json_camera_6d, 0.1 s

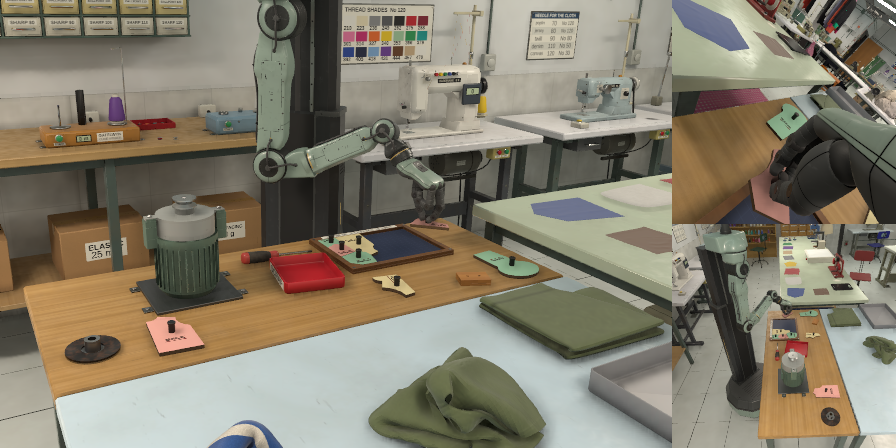R 257 -24 1920, 4 96 29, 81 14 -57, 5, tips 19 42 149, 31 66 150, 8 66 150, -13 50 72. Base. Camera 679, 2 -95 -32
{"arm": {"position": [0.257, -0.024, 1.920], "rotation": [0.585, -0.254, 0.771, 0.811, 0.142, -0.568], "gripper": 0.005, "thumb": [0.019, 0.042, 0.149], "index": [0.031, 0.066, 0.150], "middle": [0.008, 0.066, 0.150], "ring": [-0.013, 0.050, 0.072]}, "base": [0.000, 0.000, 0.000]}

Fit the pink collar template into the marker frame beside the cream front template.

{"arm": {"position": [0.236, -0.017, 1.898], "rotation": [0.447, -0.280, 0.850, 0.894, 0.100, -0.437], "gripper": 0.000, "thumb": [0.019, 0.046, 0.147], "index": [0.031, 0.064, 0.149], "middle": [0.008, 0.063, 0.149], "ring": [-0.013, 0.050, 0.072]}, "base": [0.000, 0.000, 0.000]}
